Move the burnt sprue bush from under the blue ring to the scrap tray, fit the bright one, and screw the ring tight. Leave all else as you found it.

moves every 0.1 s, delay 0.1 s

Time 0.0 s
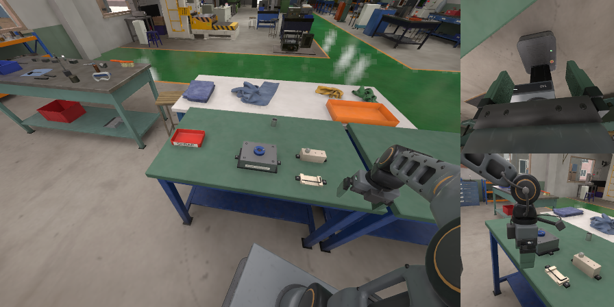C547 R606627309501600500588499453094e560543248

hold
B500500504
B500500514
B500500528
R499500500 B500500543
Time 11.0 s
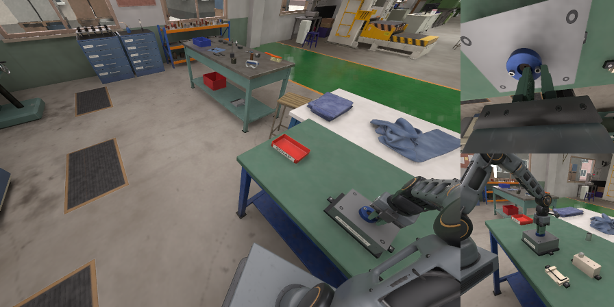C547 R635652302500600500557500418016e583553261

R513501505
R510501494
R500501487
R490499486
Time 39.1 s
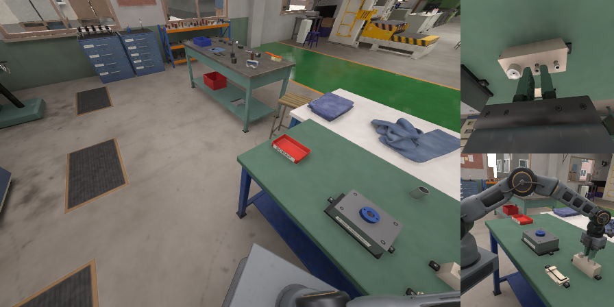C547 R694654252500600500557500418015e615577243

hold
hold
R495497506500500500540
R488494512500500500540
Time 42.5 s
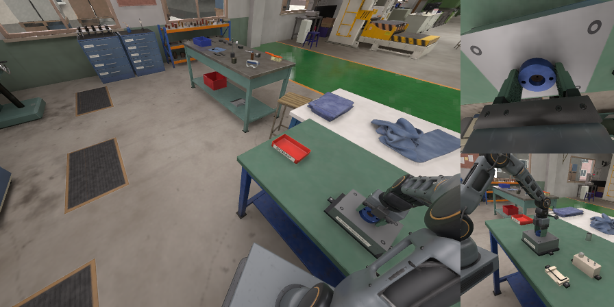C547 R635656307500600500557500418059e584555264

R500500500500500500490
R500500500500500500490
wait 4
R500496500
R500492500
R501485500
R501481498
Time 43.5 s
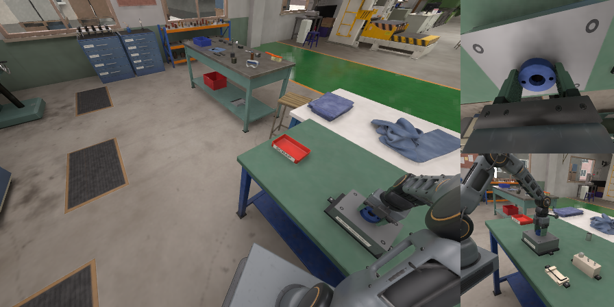C547 R635654307500600500557500418059e584555264

R500482491
R500487483
R500496472
R500504465
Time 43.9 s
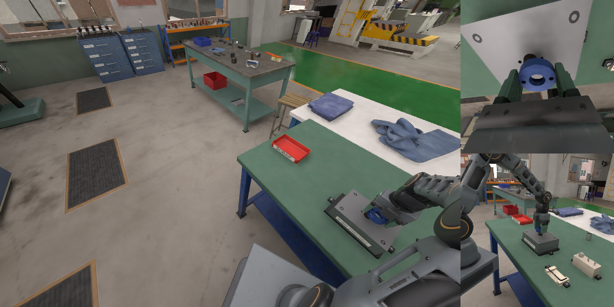C547 R635648303500600500557500418059e581552260

R500511470
R500514480
R500514491
R500511497
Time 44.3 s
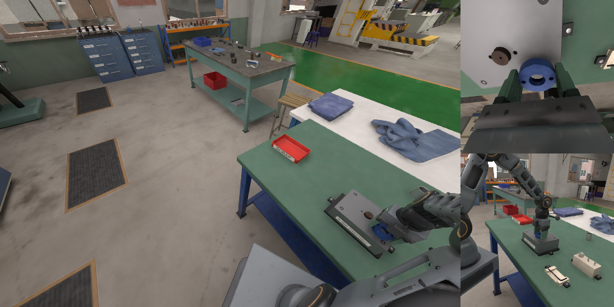C547 R635652291500600500557500418059e580550255

R499508499
R500504500
hold
hold
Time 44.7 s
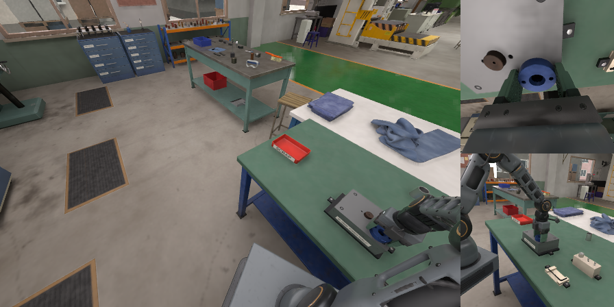C547 R635656290500600500557500418059e582551256

hold
R500500500500500500510
hold
hold
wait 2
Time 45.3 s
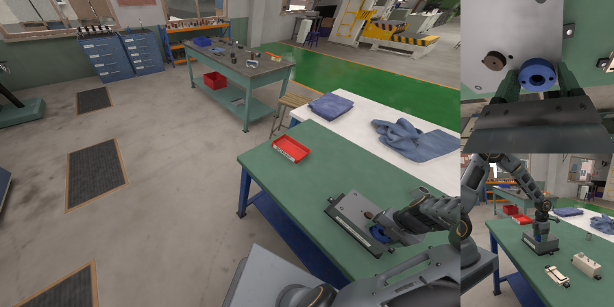C547 R635656290500600500557500418068e582551256

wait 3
R500496500
R500490500
R500482500
R500477501
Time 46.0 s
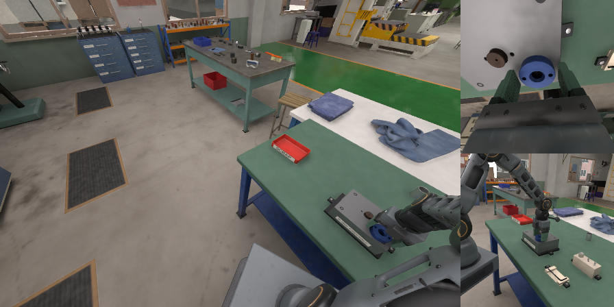C547 R635654290500600500557500418069e581551255

R500478507500496500500
R500483516500491500500
R500494528500483500500
R500503535500479500500
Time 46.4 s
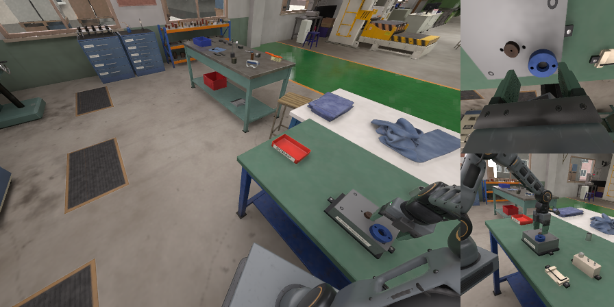C547 R635645295500600500564500424069e578549254

R500507532500481500500
R500505522500486500500
R500503511501493500500
R500501504501498500500
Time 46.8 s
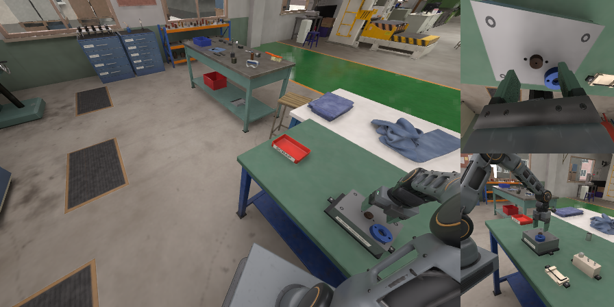C547 R635647306500600499582499442069e581552261

hold
R500500500500500500500
R500501499500500500468
R501502499
R501505500
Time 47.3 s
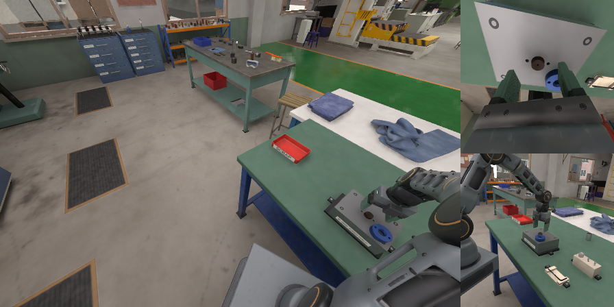C547 R635647307500600500582500443069e581553261

R500510500
R500513500
R500514500
R500514500
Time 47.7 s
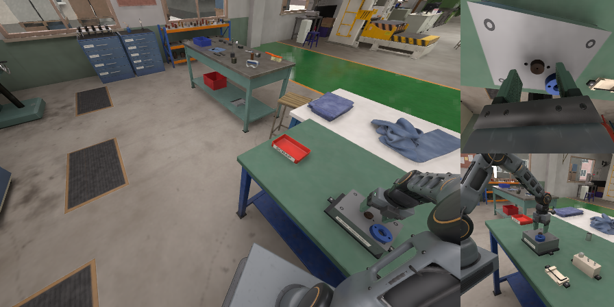C547 R635651307500600500582500443057e582554262

R499512499
R500508500
R500503500
hold
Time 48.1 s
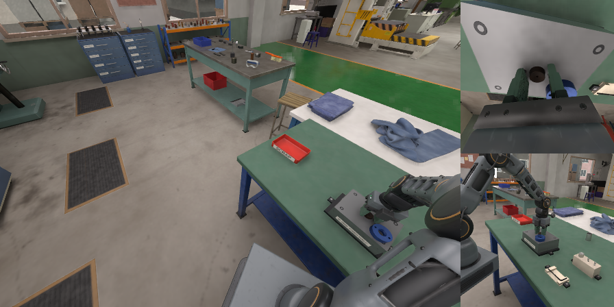C547 R635656307500600500582500443037e584555264

hold
R500500500500500500463
hold
hold
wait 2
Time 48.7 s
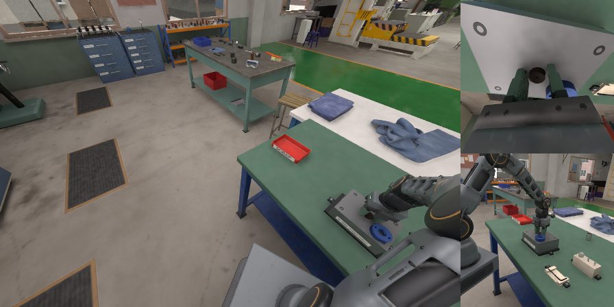C547 R635656307500600500582500443034e584555264

hold
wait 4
R500498500
R500496500
R500491500
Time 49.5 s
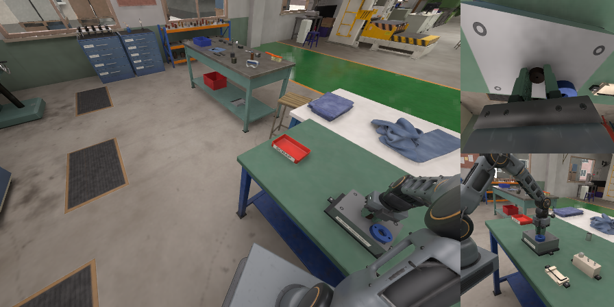C547 R635656307500600500582500443025e584555264

R500485500
R500475500
R500467500
R500461500
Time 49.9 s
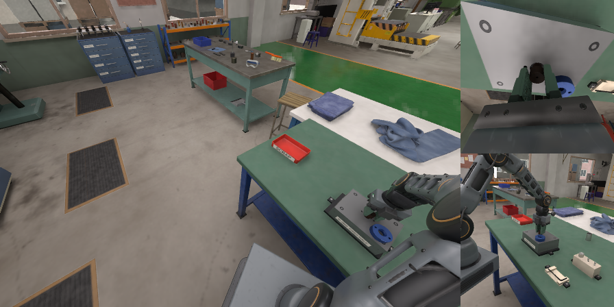C547 R635651307500600500582500443025e583554263

R500451501
R497453505
R492469511
R486494524501499500500
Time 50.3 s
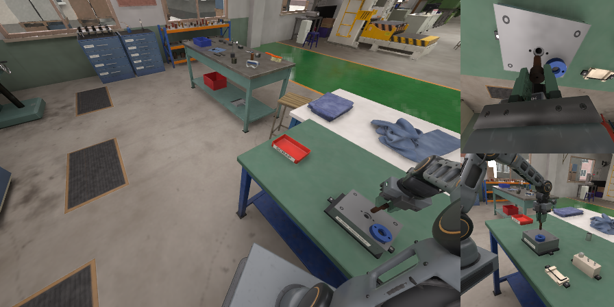C547 R635635308501600501582500442025e577550259

R480502534502499499500
R475504541502499499500
R474503545503499499500
R473505546503498498500
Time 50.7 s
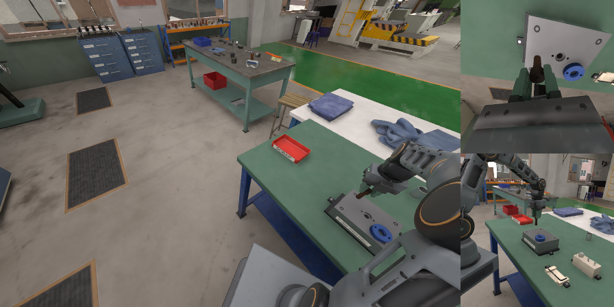C547 R627633321502600502582500443025e575550262

R473505545503498498500
R473506545503499498500
R473507546503499499500
R473509546503499499500
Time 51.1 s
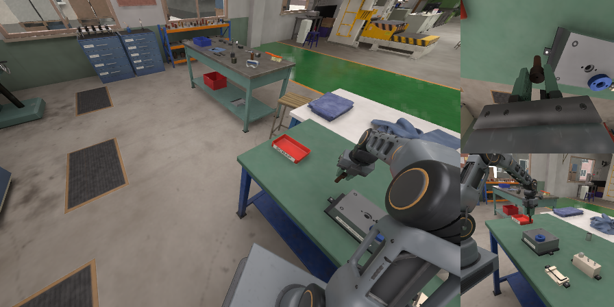C547 R616635340505600507584500445025e573554271

R473509546504498498500
R474509545504498498500
R474508545503499499500
R474509545503499499500
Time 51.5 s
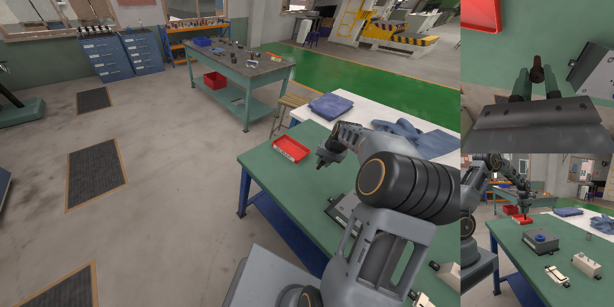C547 R603639362507599512585500447025e570560282

R474509545503499498500
R474509545503498498500
R474509545503498498500
R475508543503499498500
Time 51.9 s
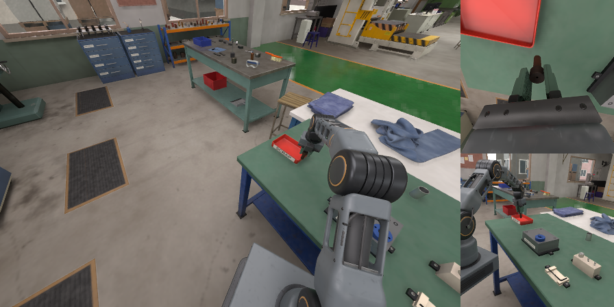C547 R591643382509598516586500449025e567570294

R477507540503499498500
R483506530503499499500
R489504519
R495501509
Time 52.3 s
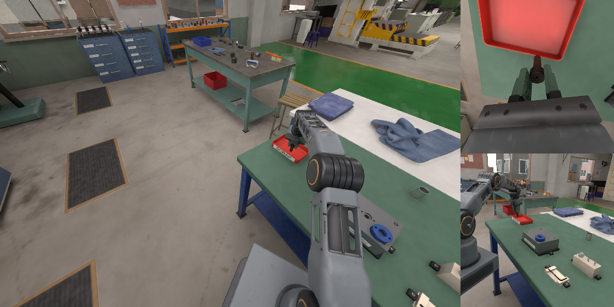C547 R583646396511598519587500450025e563584304

hold
hold
hold
hold
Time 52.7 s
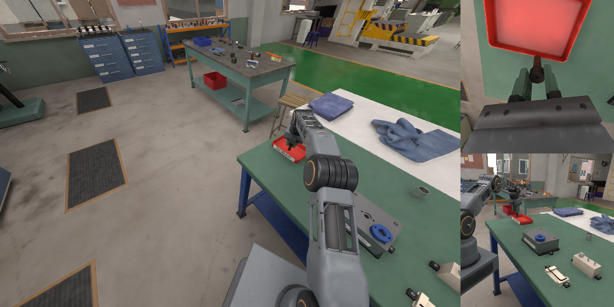C547 R581646398511597520587500450025e563587306

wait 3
R503501506503497499508
R507502513507494497500
R513504522513491495500
R517505529517488494500
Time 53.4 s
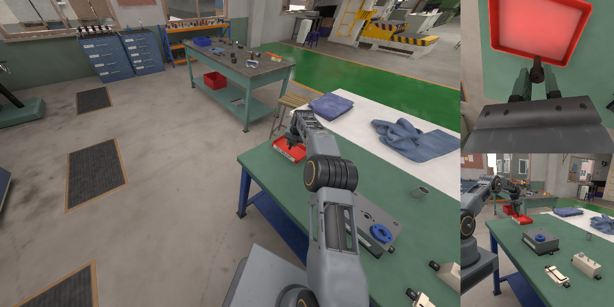C547 R583647401512596525589501454025e563588306

R519507533519487493500
R519509534519487492500
R515515527515490494500
R510520520510493496500
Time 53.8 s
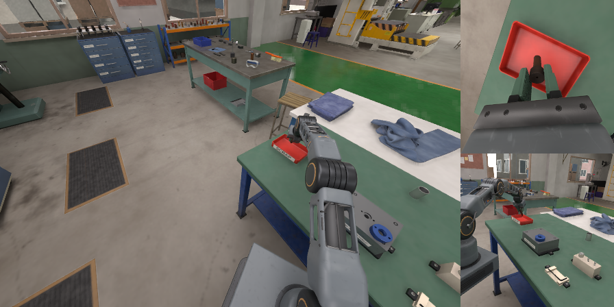C547 R589649412514587547595502469026e566593308

R505524512505497498500
R502525506502499499500
R500521500
R499516496
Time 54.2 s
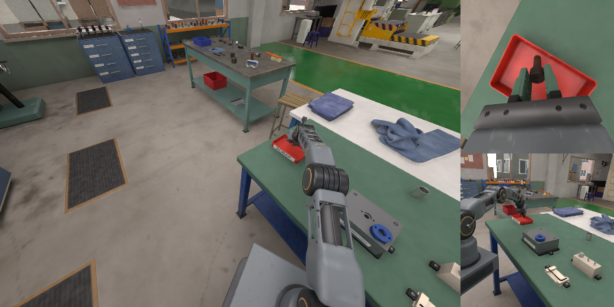C547 R593659420514580559597500478026e568602310

R499513492
R498516491499500500508
R498515492
R498513492
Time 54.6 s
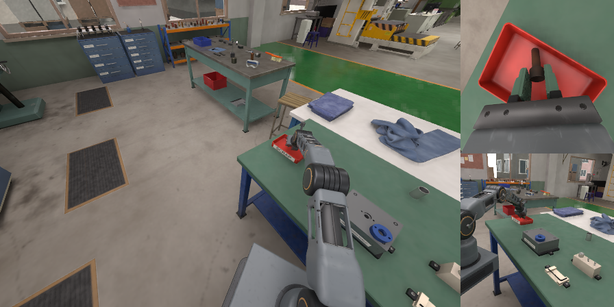C547 R593666418514579559597500478026e568601310

R499510495
R500506497
hold
hold
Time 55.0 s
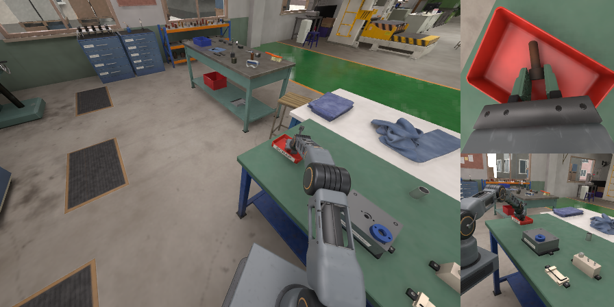C547 R592670416514579559598500478026e568600310

R500500500
hold
R500500500500500500513
hold
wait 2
